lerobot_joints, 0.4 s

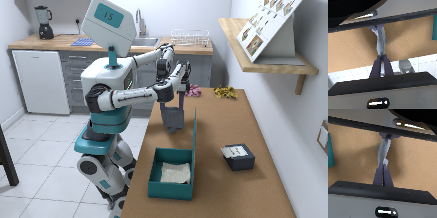R joints 100 0 -88 79 100 -94 -98, 428 71 957, -1 1 -100, 5 100 1, 3. L joints 105 30 -88 123 105 -91 91, 319 77 957, 0 0 -100, -6 -100 0, 11. Torso joints 312. Base. Camera 458 -1298 1673, -8 88 -47, 100 10 0
{"right_j1.pos": 99.8, "right_j2.pos": 0.0, "right_j3.pos": -87.6, "right_j4.pos": 78.8, "right_j5.pos": 99.6, "right_j6.pos": -93.8, "right_j7.pos": -97.7, "right_grip.pos": 3, "left_j1.pos": 104.7, "left_j2.pos": 29.8, "left_j3.pos": -88.2, "left_j4.pos": 123.5, "left_j5.pos": 105.5, "left_j6.pos": -90.5, "left_j7.pos": 90.8, "left_grip.pos": 9, "t1.pos": 311.9, "forward.pos": 0.0, "left.pos": 0.0, "turn_left.pos": 0.0}

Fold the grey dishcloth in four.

{"right_j1.pos": 101.9, "right_j2.pos": 2.9, "right_j3.pos": -85.7, "right_j4.pos": 79.7, "right_j5.pos": 101.4, "right_j6.pos": -96.5, "right_j7.pos": -93.5, "right_grip.pos": 0, "left_j1.pos": 106.4, "left_j2.pos": 27.7, "left_j3.pos": -85.3, "left_j4.pos": 119.6, "left_j5.pos": 108.8, "left_j6.pos": -93.2, "left_j7.pos": 84.6, "left_grip.pos": 6, "t1.pos": 311.8, "forward.pos": -0.1, "left.pos": 0.0, "turn_left.pos": 0.0}
